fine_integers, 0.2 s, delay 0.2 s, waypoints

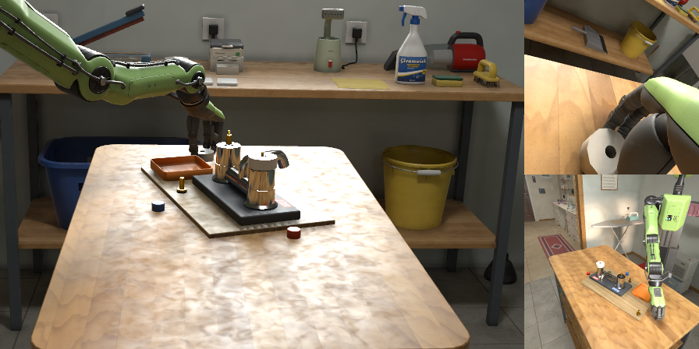R 713 8 20, 0 0 -100, 94 35 0, 45, tips 15 15 124, 24 75 125, 6 76 125, -10 42 56. Base. Camera -503 -1512 547, 65 70 -28, 74 -67 4
71286,811,1985,-17888,-25820,1,4531,1512,1533,12437,2428,7528,12534,635,7601,12519,-1005,4249,5584,0,0,0

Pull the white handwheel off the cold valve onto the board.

71286,811,1985,-18145,-25664,-32,5495,1505,961,12447,2439,8075,12550,635,8143,12534,-1000,4157,5626,14,0,3
